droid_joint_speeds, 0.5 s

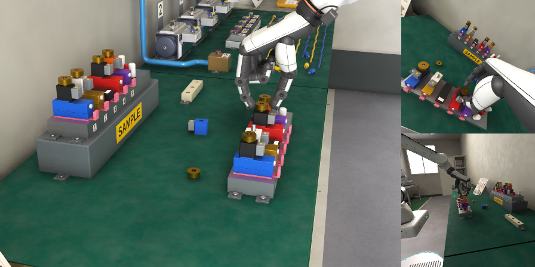R joints -16 -16 133 -27 32 21, 503 118 121, 0 1 -100, 100 2 0, 14, tips 15 42 176, 29 91 178, 9 63 98, -14 59 88, -31 57 80. Torso joints 396. Base. Camera 350 1157 517, 24 -88 -41, -96 -27 2

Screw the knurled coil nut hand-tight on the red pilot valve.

[0.00, 0.00, 0.00, 0.00, 0.00, 0.00, 1.00, 0.009, 0.037, -0.003, -0.004, -0.038, -0.007, 0.000, 0.000, 0.000, 0.000, 0.000, 0.000, 0.000, 0.000, 0.000, 0.000, 0.000, 0.000, 0.000]
